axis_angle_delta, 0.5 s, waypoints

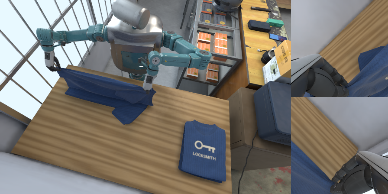R 367 -480 237, -17 3 -99, 97 -15 -17, 0, tips 14 36 126, 22 52 126, 3 50 126. L 461 120 236, -17 2 -98, -97 14 17, 0, tips 14 -36 126, 21 -51 126, 4 -50 126. Base. Camera 970 125 1045, -49 -1 -87, -9 99 4

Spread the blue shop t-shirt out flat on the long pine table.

right position: 2.5 -0.3 -2.0; rotation: -0.47 -0.88 0.06 0.5; thumb: 0.6 4.4 -2.4; index: -0.3 -2.7 -1.5; middle: 0.3 -1.6 -0.9
left position: 2.5 -0.3 -2.0; rotation: -0.53 -0.84 -0.04 0.6; thumb: 0.6 -4.5 -2.4; index: -0.3 2.9 -1.6; middle: 0.1 1.5 -0.8
base: 0.0 0.0 0.0
